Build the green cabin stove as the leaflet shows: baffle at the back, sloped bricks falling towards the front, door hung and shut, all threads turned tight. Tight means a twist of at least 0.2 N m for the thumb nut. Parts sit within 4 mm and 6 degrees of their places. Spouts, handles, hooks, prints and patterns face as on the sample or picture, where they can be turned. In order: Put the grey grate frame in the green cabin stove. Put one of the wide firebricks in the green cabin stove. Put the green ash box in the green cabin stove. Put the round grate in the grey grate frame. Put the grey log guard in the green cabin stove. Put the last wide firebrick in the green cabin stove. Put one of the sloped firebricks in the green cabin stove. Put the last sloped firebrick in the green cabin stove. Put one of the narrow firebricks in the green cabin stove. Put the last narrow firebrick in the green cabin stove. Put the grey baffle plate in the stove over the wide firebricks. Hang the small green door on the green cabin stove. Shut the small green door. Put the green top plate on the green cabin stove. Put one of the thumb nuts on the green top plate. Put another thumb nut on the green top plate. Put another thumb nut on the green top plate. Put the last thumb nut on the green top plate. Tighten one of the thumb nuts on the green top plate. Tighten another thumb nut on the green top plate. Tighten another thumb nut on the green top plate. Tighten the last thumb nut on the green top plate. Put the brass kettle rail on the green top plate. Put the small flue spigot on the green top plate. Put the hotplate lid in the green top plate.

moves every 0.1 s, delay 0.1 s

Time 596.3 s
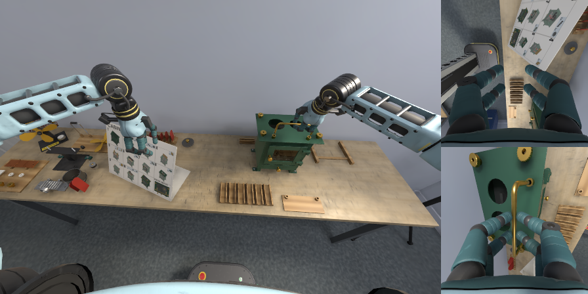C550 R581611366502591542495542410003t519490631i519510631m481509631r481490631e614559273 L440604330500600500505500600033t519524631i519475631m481476631r481525631e388549273

R500506496
R500506497
R500506499
R500506499
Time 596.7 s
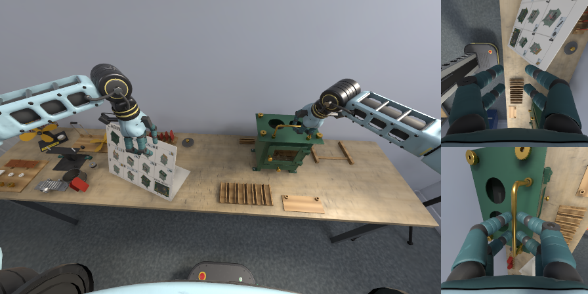C550 R581613365501590544496544410003t519490631i519510631m481509631r481490631e615560271 L440604330500600500505500600033t519524631i519475631m481476631r481525631e388549273

R500506499
R500506498
R500506498
R500506498
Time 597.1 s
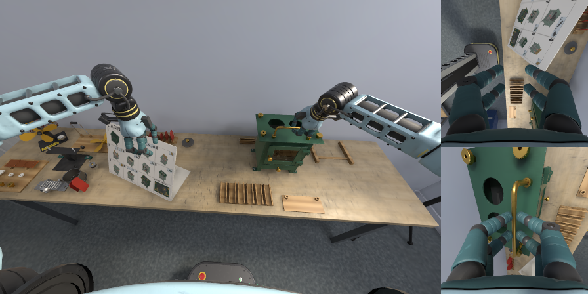C550 R581615365500590544496544410003t519490631i519510631m481509631r481490631e614561271 L440604330500600500505500600033t519524631i519475631m481476631r481525631e388549273

R500505499
hold
hold
hold
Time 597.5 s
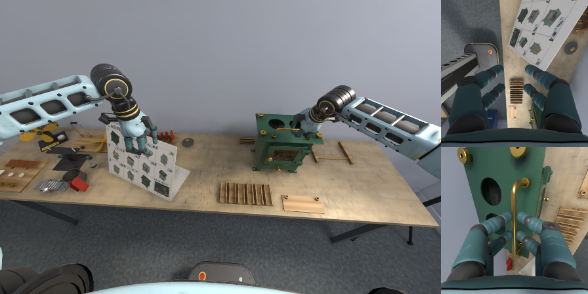C550 R581617365500590544496544410003t519490631i519510631m481509631r481490631e614562272 L440604330500600500505500600033t519524631i519475631m481476631r481525631e388549273

R500500498t500504499i500492497m500492497r500508497
Rt500501500i500497499m500497499r500503499
Rt500499500i500501500m500501500r500499500
Rt500497500i500503500m500503500r500497500
Rt500495500i500505500m500505500r500495500
Rt500489499i500511499m500512499r500489499
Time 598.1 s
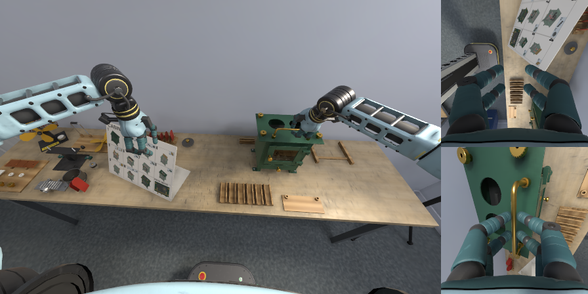C550 R581617365500590544496544410006t519489631i519511631m481510632r481488631e614562272 L440604330500600500505500600033t519524631i519475631m481476631r481525631e389549273

Rt500492500i500509500m500510500r500492500
Rm500507500
Rm500502500
hold
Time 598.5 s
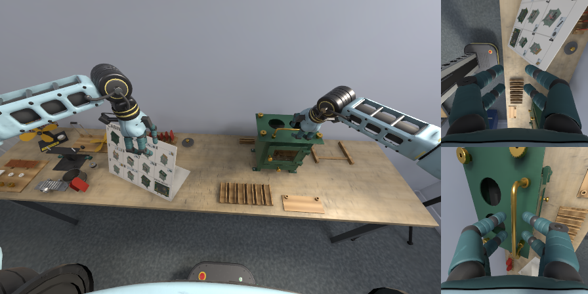C550 R581618365500590544496544410025t519479631i519520631m481521631r481479631e614562271 L440604330500600500505500600033t519524631i519475631m481476631r481525631e388549273

R500498498 L498501498
R500494496 L489510496
R499487493 L478520493
R499478486499500500500 L467531490
R497471479498500500500 L459538488
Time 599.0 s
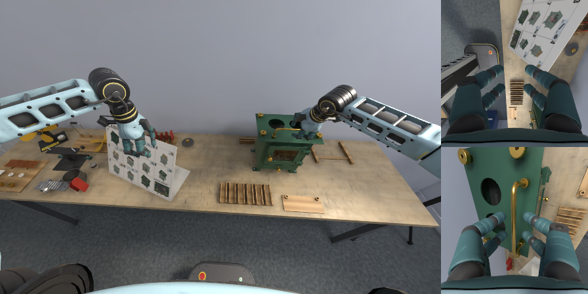C550 R581616364500590544496544410026t519479631i519521631m481521631r481479631e615562271 L437607329500600500505500600033t519524631i519475631m481476631r481525631e387550270

R495472465492500500500 L456542487
R493477452486500500500e509486489 L455543487
R491485443481500500500 L455543487
R490490439478500501500 L455543487
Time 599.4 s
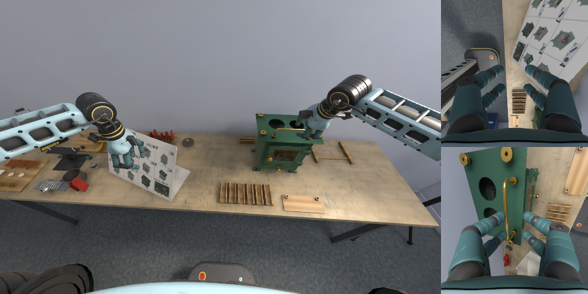C550 R580607354500593537496537407026t519479631i519521631m481521631r481479631e619558267 L423621325501600500505500600033t519524631i519475631m481476631r481525631e382555261

R489494439477501501500 L455543487
R490495442478501501500 L455542487
R491496451481500501500 L457541488
R494497461485500500500 L459539488
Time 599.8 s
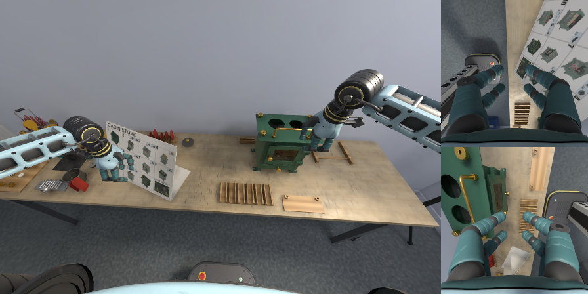C550 R577604333500599514495514401026t519479631i519521631m481521631r481479631e621555263 L407636321501600500505500600033t519524631i519475631m481476631r481525631e379558254

R496499476490500500500 L465533490
L473525492
L484515495
hold
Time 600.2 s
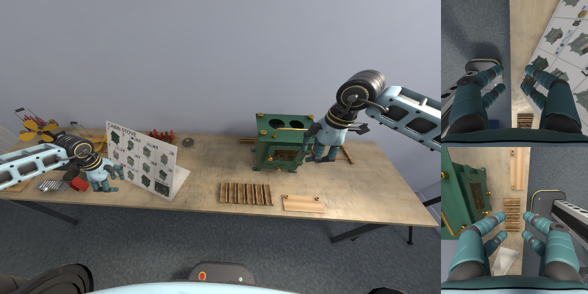C550 R575604323500600501495501400026t519479631i519521631m481521631r481479631e622555262 L395649318501600500505500600033t519524631i519475631m481476631r481525631e378560251

hold
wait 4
L501499499
L502499499
hold
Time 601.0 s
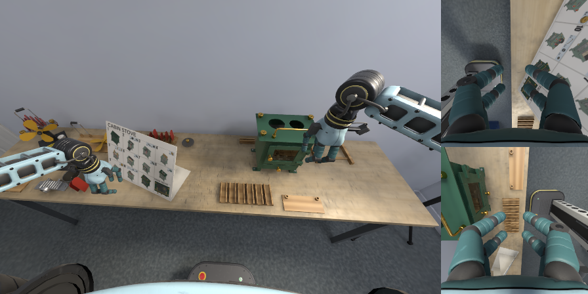C550 R575604323500600500495500400026t519479631i519521631m481521631r481479631e622555262 L393651317500600500505500600033t519524631i519475631m481476631r481524631e378560250

L501499499
hold
hold
B501502500
B506509500
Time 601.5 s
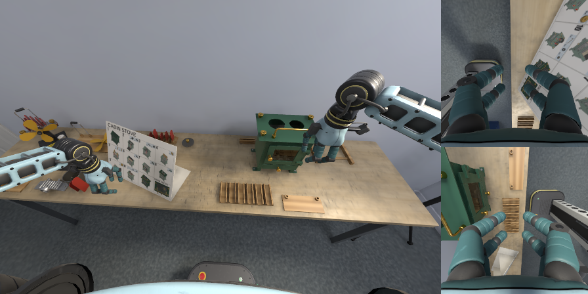C550 R575604323500600500495500400026t519479631i519521631m481521631r481479631e622555262 L393650317500600500505500600033t519524631i519475631m481476631r481524631e378560250

B512520500
B518530500
B522539500
B527546500
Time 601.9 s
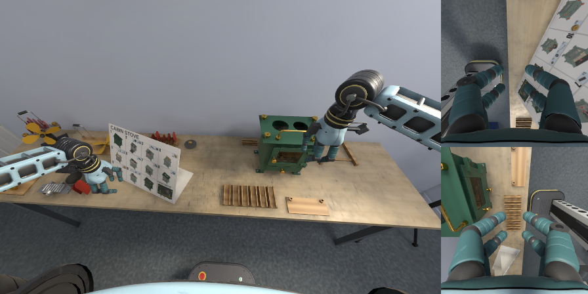C550 R574604324499600500495500400026t519479631i519521631m481521631r481479631e619555264 L392650318500600500505500600033t519524631i519475631m481476631r481524631e376560252

B530551499
B532554499
B532555500
B532555500
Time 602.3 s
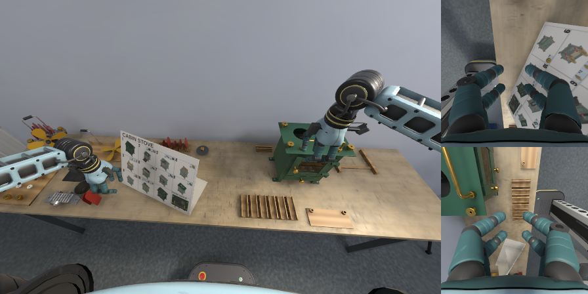C550 R575604323500600500495500400026t519479631i519521631m481521631r481479631e622555262 L393651317500600500505500600033t519524631i519475631m481476631r481524631e378560251

B530552500
B527547500
B524540500
B519532499
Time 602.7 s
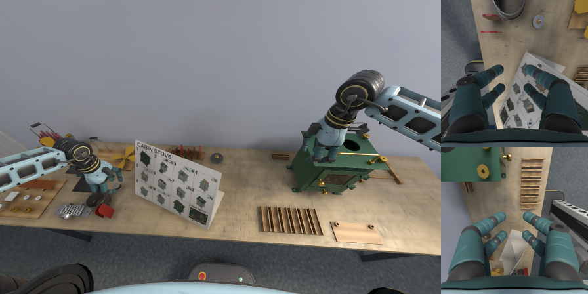C550 R575604323500600500495500400026t519479631i519521631m481521631r481479631e620555263 L394651317500600500505500600033t519524631i519475631m481476631r481525631e376560251

B513523499
B507513500
hold
hold
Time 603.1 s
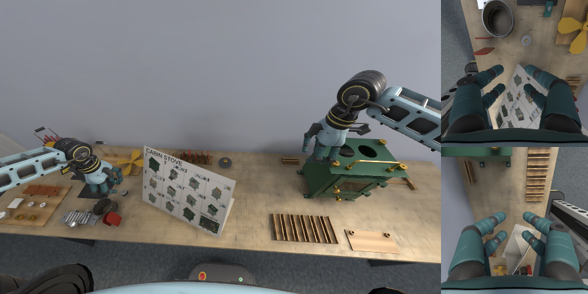C550 R576604322500600500495500400026t519479631i519521631m481521631r481479631e623555261 L394651316501600500505500600033t519524631i519475631m481476631r481524631e379560249

hold
hold
hold
hold
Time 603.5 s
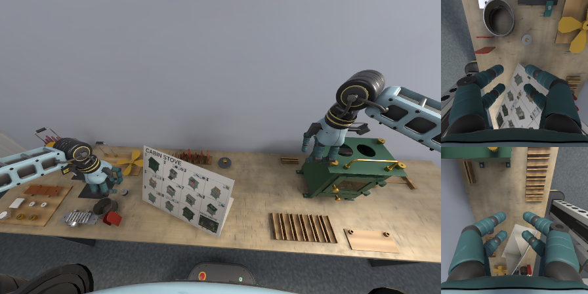C550 R575604323500600500495500400026t519479631i519521631m481521631r481479631e621555263 L393650317500600500505500600033t519524631i519475631m481476631r481524631e377560251

hold
hold
hold
hold
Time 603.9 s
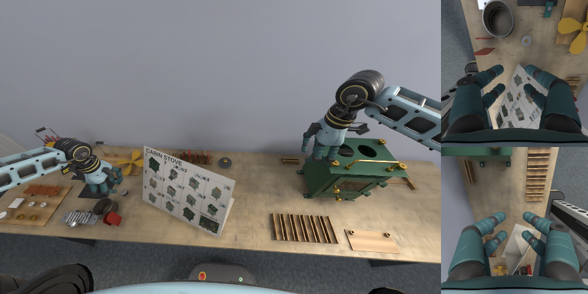C550 R575604323500600500495500400026t519479631i519521631m481521631r481479631e622555262 L393651317500600500505500600033t519524631i519475631m481476631r481524631e378560250

hold
hold
L486509494t500504500i500496500m500496500r500504500
L471518488t500516500i500484500m500484500r500516500
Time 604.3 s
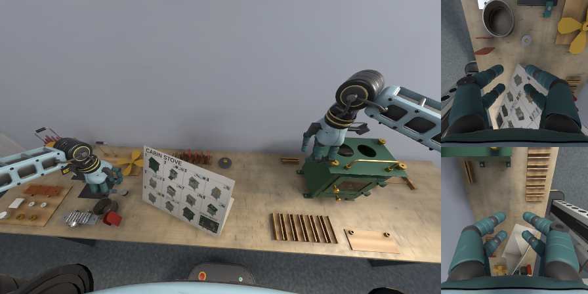C550 R575604323500600500495500400026t519479631i519521631m481521631r481479631e622555262 L393650317500600500505500600033t519524631i519475631m481476631r481524631e378560250

L458527482t500528500i500473500m500472500r500528500
L452530480t500527500i500473500m500472500r500528500
L451532481r500519499
L455533483
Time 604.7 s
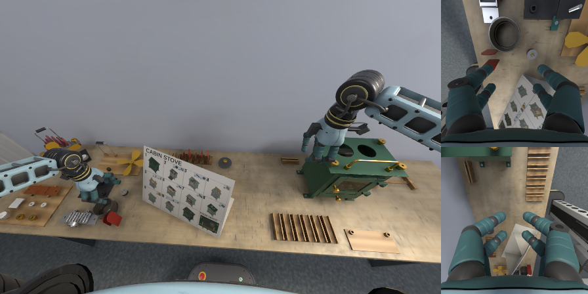C550 R575604323500600500495500400026t519479631i519521631m481521631r481479631e622555262 L383657313501600500505500600070t519544632i519458632m481458632r481542632e377561248

L467534487
L481531491
L492521496
hold
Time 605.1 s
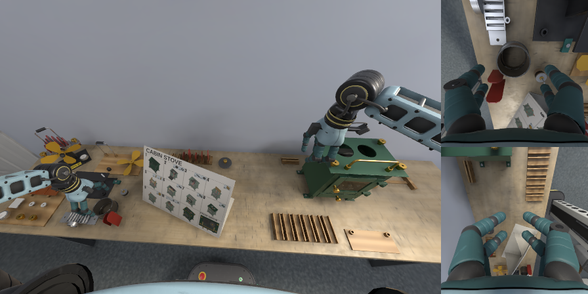C550 R575604323500600500495500400026t519479631i519521631m481521631r481479631e622555262 L369670308501600500505500600095t519556632i519445631m481444631r481555631e379564251

hold
hold
hold
hold
hold
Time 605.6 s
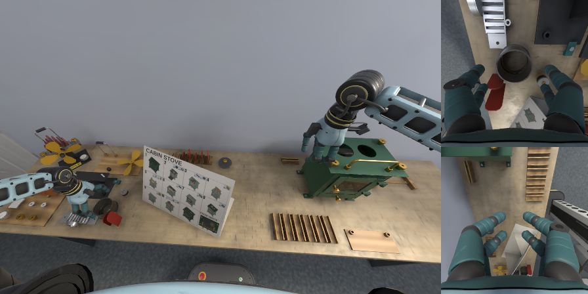C550 R575604323500600500495500400026t519479631i519521631m481521631r481479631e622555262 L368673307500600500505500600095t519556632i519445631m481444631r481556631e379565253

L501512499
L500524499
L500530499
L500529500
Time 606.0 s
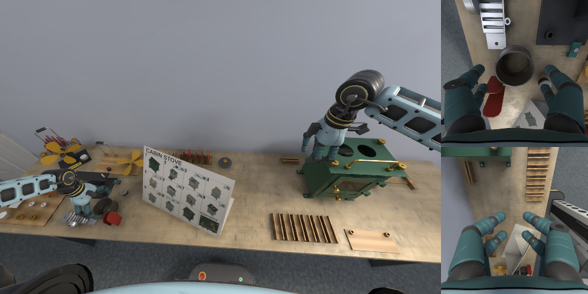C550 R575604323500600500495500400026t519479631i519521631m481521631r481479631e622555263 L368678308501600500505500600095t519556632i519445631m481444631r481556631e380567255

L500525499
L500522499
L501514498
hold
